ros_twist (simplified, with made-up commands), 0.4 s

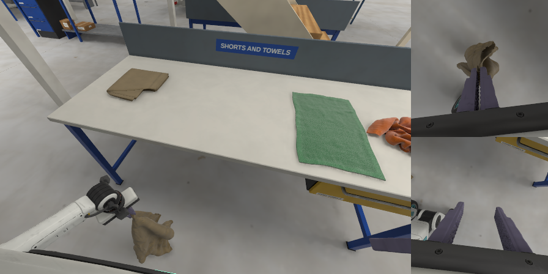R 275 -401 919, 18 2 -98, 8 -100 -1, 60. L 316 350 636, 10 6 -99, 76 -65 4, 4. Base. Head 9 49. Camera 147 12 1366, 65 10 -75, 15 -99 0

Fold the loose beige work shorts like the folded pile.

right_twist: {linear: {x: 0.034, y: 0.018, z: -0.007}, angular: {x: 0.03, y: -0.13, z: 0.23}}
right_gripper: {position: 0.060}
left_twist: {linear: {x: 0.068, y: 0.001, z: 0.103}, angular: {x: 0.10, y: -0.11, z: -0.69}}
left_gripper: {position: 0.000}
cmd_vel: {linear: {x: 0.000, y: 0.000}, angular: {z: 0.000}}
head: {pan: 0.00, tilt: 0.00}
